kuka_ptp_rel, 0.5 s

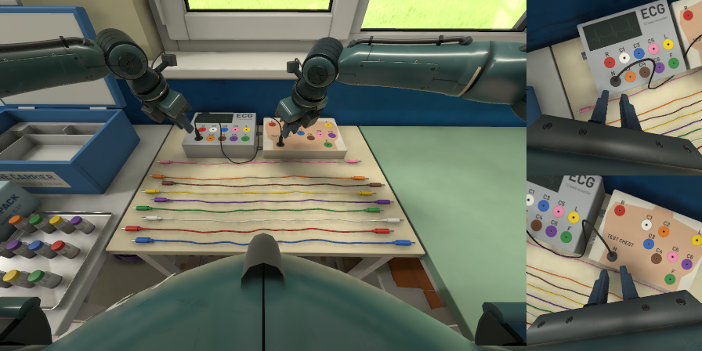R joints 102 29 -102 93 86 -67 33, 550 -73 113, 34 15 -93, 55 -84 6, 21. L joints 107 48 -106 97 90 -66 19, 554 214 126, 35 -13 -93, -50 -86 -7, 21. Torso joints 264. Base. Head 0 49. Camera 107 0 430, 66 0 -75, 0 -100 0

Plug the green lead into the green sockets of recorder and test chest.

R: PTP_REL {A1 6.37, A2 -1.31, A3 -2.11, A4 1.78, A5 9.28, A6 -23.02, A7 -16.36}
L: PTP_REL {A1 5.57, A2 -3.98, A3 -3.20, A4 3.12, A5 2.60, A6 -21.80, A7 -12.62}
